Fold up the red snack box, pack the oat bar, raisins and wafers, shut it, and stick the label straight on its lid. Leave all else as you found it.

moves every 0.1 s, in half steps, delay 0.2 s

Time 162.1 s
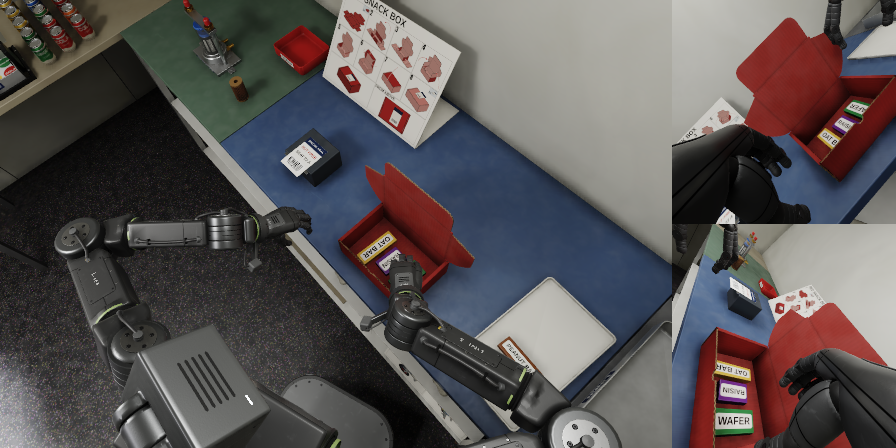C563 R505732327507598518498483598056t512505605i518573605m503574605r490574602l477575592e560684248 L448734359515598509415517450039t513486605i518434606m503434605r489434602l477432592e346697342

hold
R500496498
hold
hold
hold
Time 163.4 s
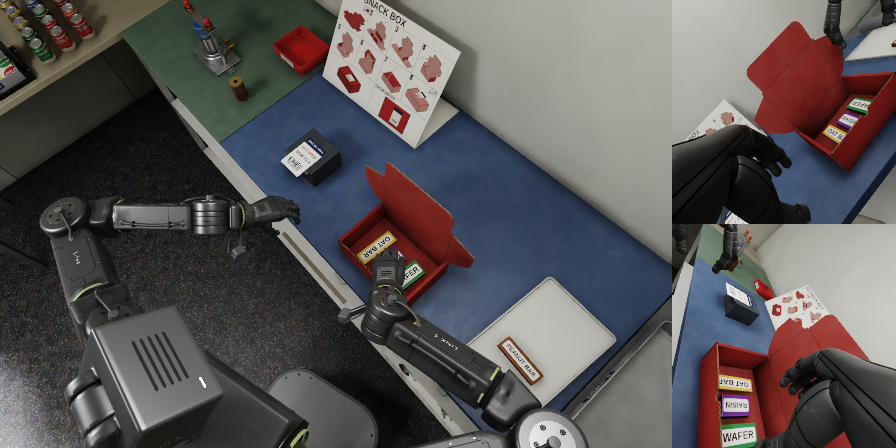C563 R495729330508598517504482598056t512505605i518573605m503574605r490574602l477575592e548680248 L440731366515598508412517455039t513486605i518434606m503434605r489434602l477432592e338692352

B497546476
B498536482
B499523488
hold
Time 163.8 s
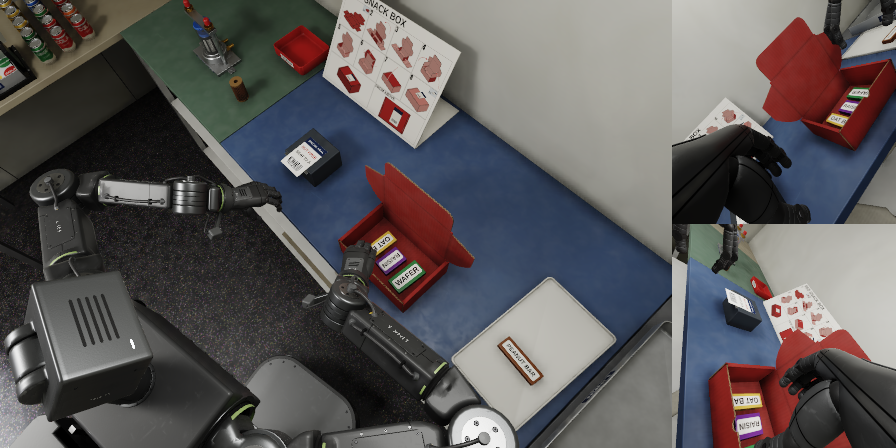C563 R482729335510598516511483598056t512505605i518573605m503574605r490574602l477575592e527680248 L429731375516598507409517462039t513486605i518434606m503434605r489434602l477432592e327692370

hold
hold
hold
hold
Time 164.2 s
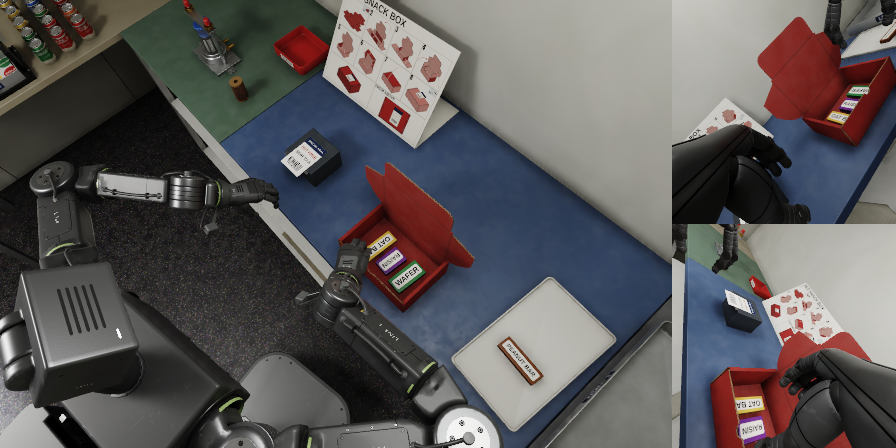C563 R480729336510598516513483598056t512505605i518573605m503574605r490574602l477575592e522680248 L428731376516598507409517464039t513486605i518434606m503434605r489434602l477432592e325693375

hold
hold
hold
hold
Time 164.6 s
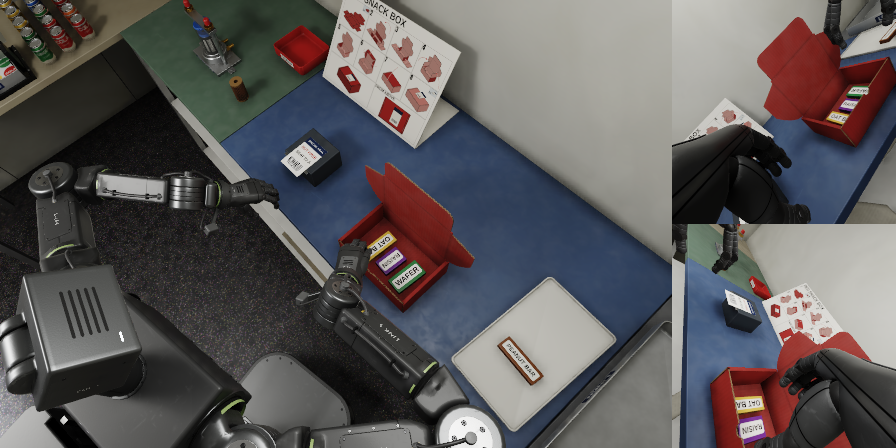C563 R480729336510598516513483598056t512505605i518573605m503574605r490574602l477575592e522680249 L428731376516598507409517463039t513486605i518434606m503434605r489434602l477432592e325692374

hold
hold
hold
R502502498502502502500t500502500i500497500m501497500r500497500l500497500 L510492500496498500500t500496499i499504499m500502500r500503500l500503500
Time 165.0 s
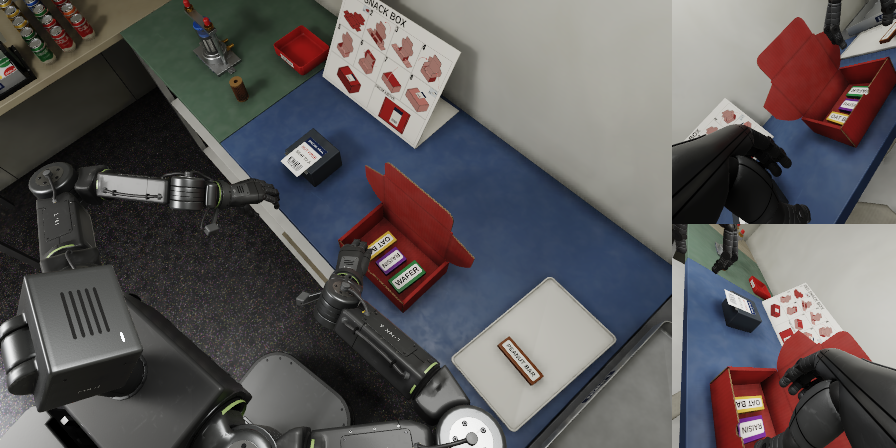C563 R480729336510598516513483598056t512505605i518573605m503574605r490574602l477575592e522680249 L428731376516598507409517464039t513486605i518434606m503434605r489434602l477432592e325692374

R506508498502506508500t500507500i500492500m501492500r500491500l500492500 L526484501492496498500t500495499i499506499m500505500r500505500l500505500
R514518496504514514500t500511500i500488500m500488500r500488500l500489500 L554468504486492496500t499495500r500505500l500505500
R520526497505520522500t500510500i500488500m500488500r500488500l500489500 L578456506480488495500t499500500i500500501m501500500
R524534497507526528500t500510500i500495500m500495500r500495500l500496500 L598446511474486493500t500495500i500502500m501500500
